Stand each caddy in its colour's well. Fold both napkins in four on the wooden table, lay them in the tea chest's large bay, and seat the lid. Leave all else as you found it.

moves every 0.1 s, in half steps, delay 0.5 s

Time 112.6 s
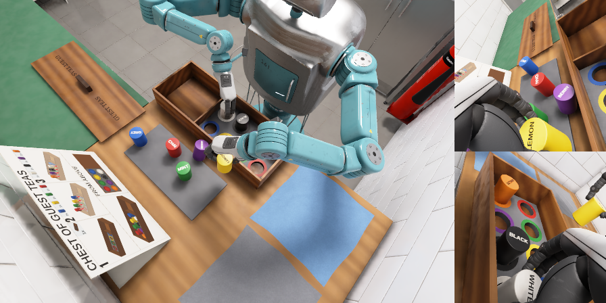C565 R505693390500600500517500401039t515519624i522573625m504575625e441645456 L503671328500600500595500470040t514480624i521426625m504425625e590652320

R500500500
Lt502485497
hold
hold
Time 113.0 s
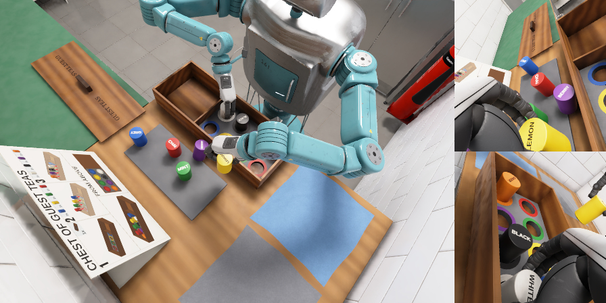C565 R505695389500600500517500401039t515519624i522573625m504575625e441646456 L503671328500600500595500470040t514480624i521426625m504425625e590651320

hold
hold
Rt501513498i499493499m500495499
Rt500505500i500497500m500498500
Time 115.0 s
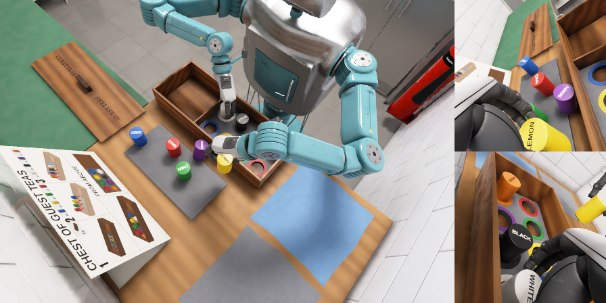C565 R505695389500600500517500401052t515513624i521580625m504580626e441646456 L503671328500600500595500470040t514481624i521426625m504425625e590651320

R455448492t500498500i500502500m500502500 L501498537
R431456487 L498498540
R415466485t500498500i500502500m500502500 L496500541
R413478481 L498500540
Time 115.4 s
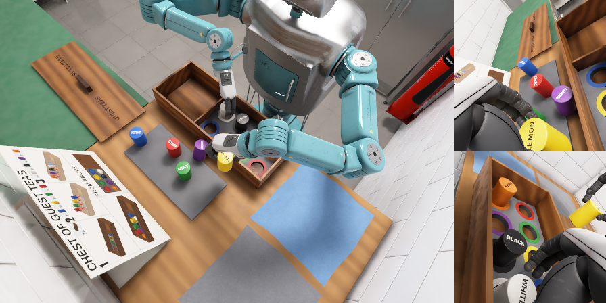C565 R505688390500600500517500401052t515513624i521580625m504580626e441641456 L503671330500600500595500470040t514481624i521426625m504425625e591652320

R419490479t500498500i500502500m500502500e496504530 L501500541
R422498477500502500500 L501502543
R420500478t500498500i500502500m500502500 L502504545
R417500475t500498500 L502506545
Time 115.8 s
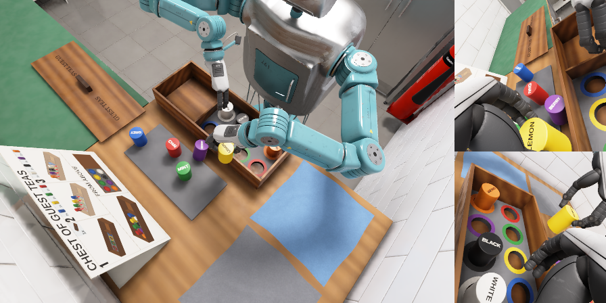C565 R494678387500600500517500401055t515512624i521582625m504582626e439639465 L503671338500600500595500470040t515481624i521426625m504425625e590652320

R418498473498502501500t500498500i500502500m500502500 L501508543
R420498472t500498500 L501510541
R419500470501504502500t500498500i500502500m500502500 L501512537
R420500467e502498479 L501512528
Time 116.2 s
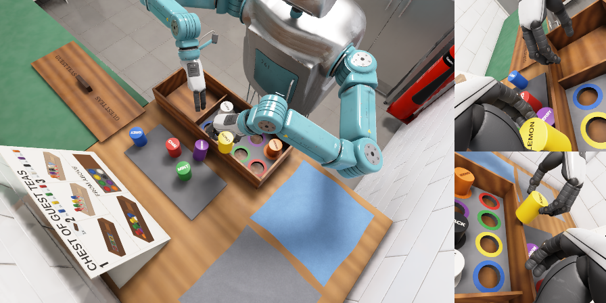C565 R477676383500600500516500401059t515510624i521584625m504584626e439641470 L503671347500600500595500470040t515481624i521426625m504425625e588652320

R424500466 L500514520
R426500465498502501500t500499500i500501500 L500518515
R429502463 L500524511e503506501
R435508461 L499532507
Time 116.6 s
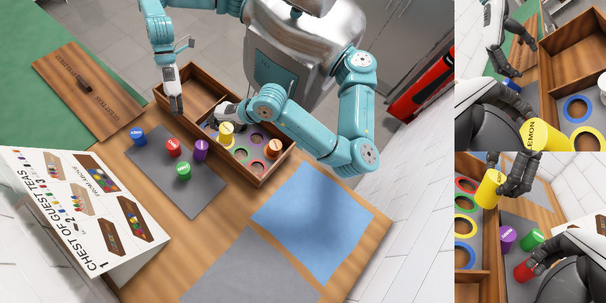C565 R459675377500600500515500401063t515508624i521585625m504586626e438643469 L504673356500600500595500470040t515481624i521426625m504425625e586653320

R444516461 L498538505
R452528464 L499538503
R460532469 L501532502
R473530479 L501524502
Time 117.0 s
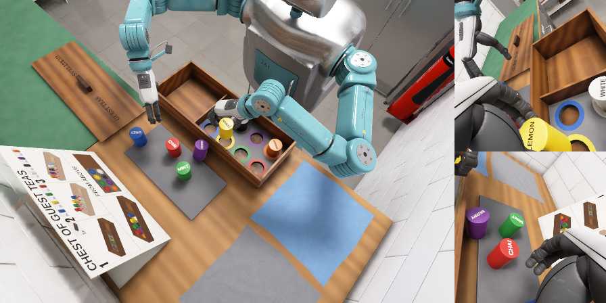C565 R442676370500600500513500401065t515507624i521587625m504587626e439643462 L504677360500600500595500470040t515481624i521426625m504425625e586654321

R483520486 L500516500
R490510493 L500508500
hold
R500500500
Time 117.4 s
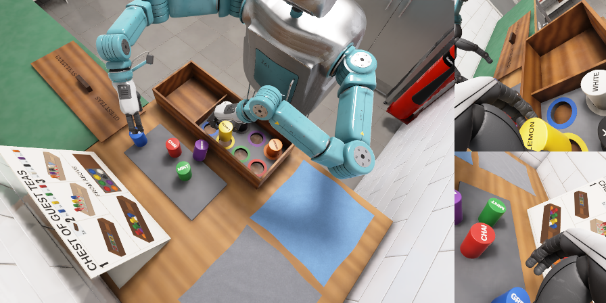C565 R431680362500600500513500401065t515507624i521587625m504587626e441646453 L503684361500600500595500470040t515481624i521426625m504425625e587658321

L500500500
hold
L500504500
L499506498
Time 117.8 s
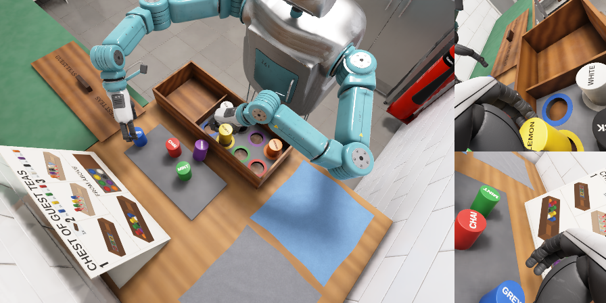C565 R428683360500600500513500401065t515507624i521587625m504587626e442647450 L503687361500600500595500470040t515481624i521426625m504425625e587659321

L499508498
L499508498
L502508499
L502508499
L500508500
L498508501
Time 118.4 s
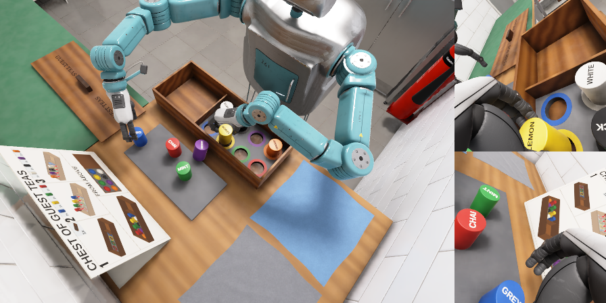C565 R427683360500600500513500401065t515507624i521587625m504587626e442647451 L503688361500600500595500470040t515481624i521426625m504425625e588660321

L498508501
L500508500
L500508500
L500508500
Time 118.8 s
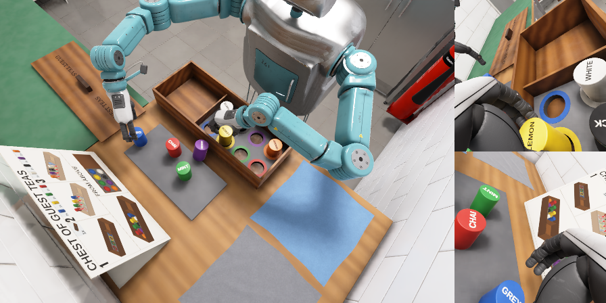C565 R427683360500600500513500401065t515507624i521587625m504587626e442647451 L504690361500600500595500470040t515481624i521426625m504425625e588661321

L500508500
L500508500
L500508500
L500508500
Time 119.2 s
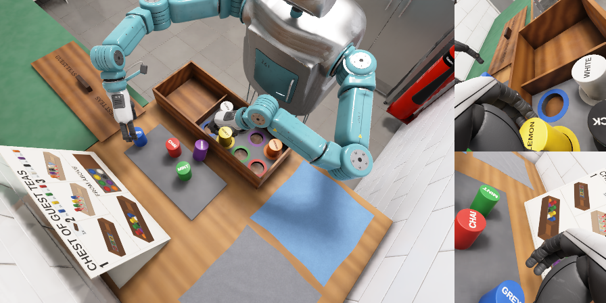C565 R427683360500600500513500401065t515507624i521587625m504587626e442647451 L503692361500600500595500470040t515481624i521426625m504425625e588662321

L500508500
L500508500
hold
L500500500
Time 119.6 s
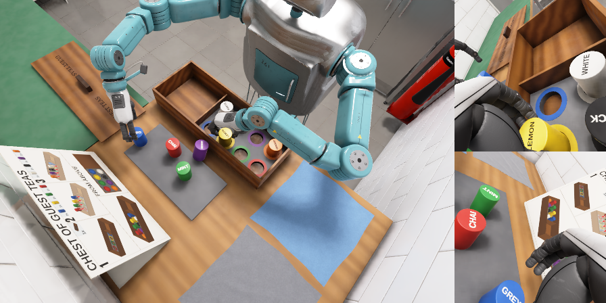C565 R427683360500600500513500401065t515507624i521587625m504587626e442647451 L503694361500600500595500470040t515481624i521426625m504425625e588663321

hold
L500500500
hold
hold
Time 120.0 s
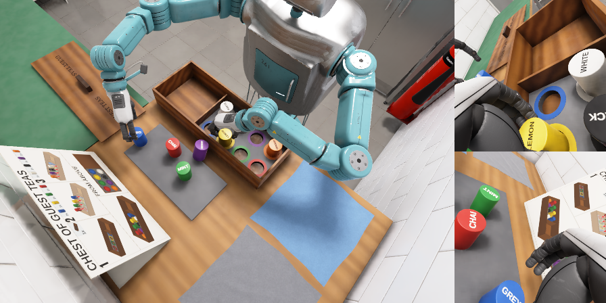C565 R428683360500600500513500401065t515507624i521587625m504587626e442647451 L503695361500600500595500470040t515481624i521426625m504425625e589664321

hold
Lt500491499i500505500m500503500
Lt500499500i500501500m500501500
Lt500501500i500499500m500499500
Lt500501500i500499500m500498500
Lt500502500i500498500m500498500
Lt500502500i500497500m500497500
Lt500504500i500496500
Lm500498500
hold
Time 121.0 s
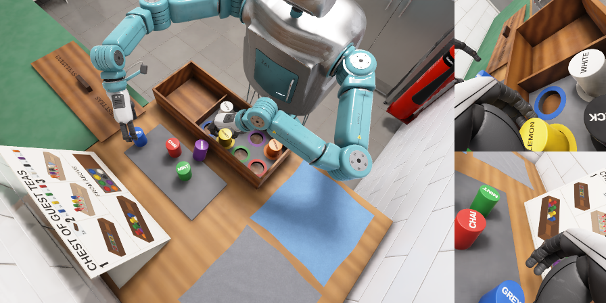C565 R427683360500600500513500401065t515507624i521587625m504587626e442647451 L503695361500600500595500470045t515483624i521424625m504423625e588663321

Lm500499500
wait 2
R500506500 L500490500
R501514502i500499500 L502478499i500499500
R499524503t500505500i500497500m500498500 L500466500
R499532503t500502500 L500458500m500499500
R500536500t500503500 L498454495
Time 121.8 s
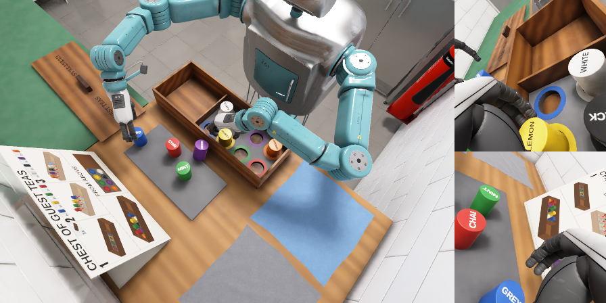C565 R427683360500600500513500401065t515507624i521587625m504587626e442647451 L503695361500600500595500470051t515487624i521420625m504420625e588663321

R500532500t500508500i500494500m500496500 L498456490t500501500i500499500m500499500
R500524500t500502500i500498500m500499500 L498464490
R500518500t500499500i500501500 L497476493
hold
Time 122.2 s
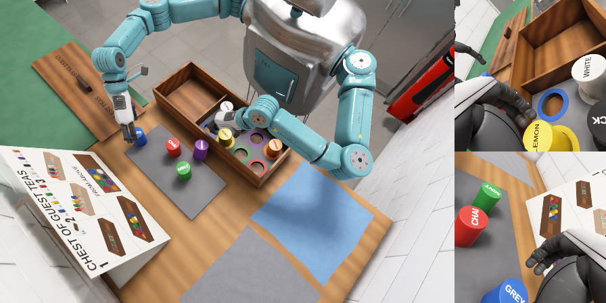C565 R427687360500600500513500401062t515509624i521585625m504586626e442649451 L503689361500600500595500470052t515487624i521420625m504420625e587660321

L499498498
hold
hold
Rt500505500i500494500m500494500
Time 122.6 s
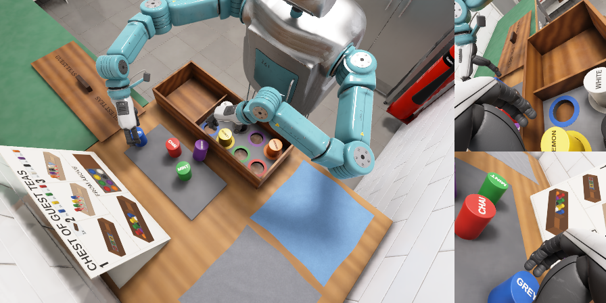C565 R427693360500600500513500401054t515513625i521581625m504583626e442652452 L503681359500600500595500470053t515487624i521419625m504419625e586656321

Rt500511500i500489500m500489500
Rt500511500i500488500m500488500
Rt500503500i500497500m500499500
Rt500503499i500499499m500499499
Rt500510498i500496499m501498498
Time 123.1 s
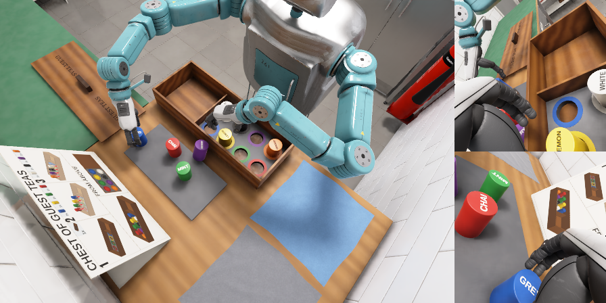C565 R427694360500600500513500401057t515511625i521583625m504583626e442652452 L503680359500600500595500470053t515488624i521419625m504419625e586656321

Rt501515497i500491498m501495498
hold
Rt501514498i499490499m500493499
hold
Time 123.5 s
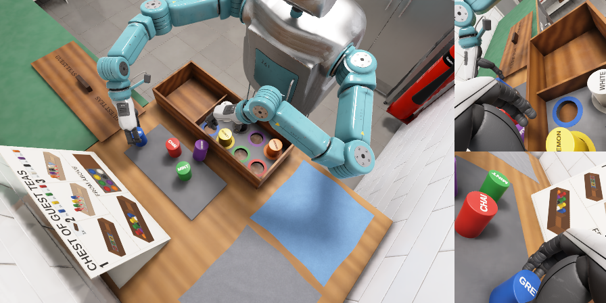C565 R427694360500600500513500401043t515517625i521575625m504576626e442652452 L503680359500600500595500470053t515488624i521419625m504419625e586656321

hold
Rt501515497i500491498
Rt501510498i500494499m500496499
R500494500 L499498498m500499500
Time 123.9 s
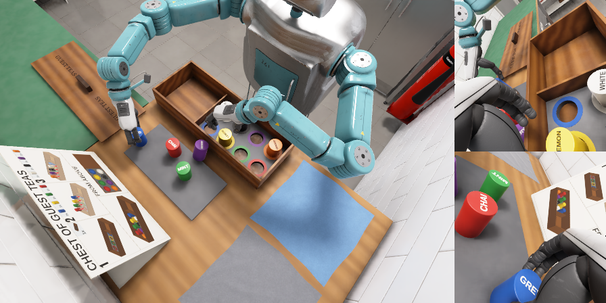C565 R427694360500600500513500401040t515520624i521574625m504575625e442652452 L503680359500600500595500470053t515488624i521419625m504419625e586656321

R500482500 L499494492
R500464500 L495490483t500501500i500499500m500499500
R500450500 L491488475
R505438502t501512498 L487486471t500502500i500498500m500499500
R515432509t501513498i500493499m500495499e499462507 L484484468
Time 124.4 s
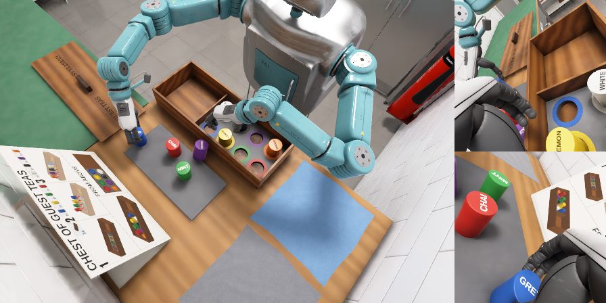C565 R427694360500600500513500401040t515519624i521573625m504575625e442652452 L503680359500600500595500470054t515488624i521419625m504419625e586656321

R529432520t501515497i500492498 L481484467t500502500i500498500m500498500
R542440532t501516497i499491498 L478488466
R553458536502498499500t501517497i499490498m501493499 L477492467m500498500
R558478531502494499500t501516497 L476494469t500501500
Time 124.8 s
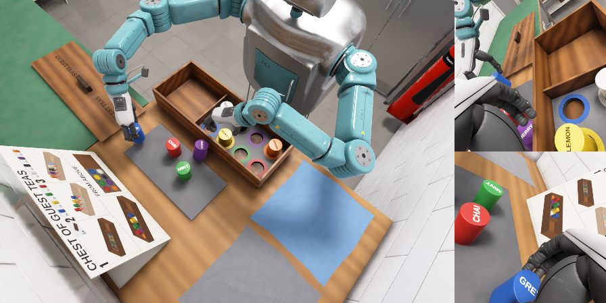C565 R428684360500600500513500401040t516519624i521573625m504575625e442648451 L501678354500600500595500470055t515488624i521418625m504418625e586655321

R563494529500488500500 L474498470500496500500t500502500i500499500
R571498528499482498500 L470500472500492500500m500499500
R577500525501478497500e497498519 L466502473498490501500i500498500m500498500
R580500524502476499500 L465502474498488501500t500501500
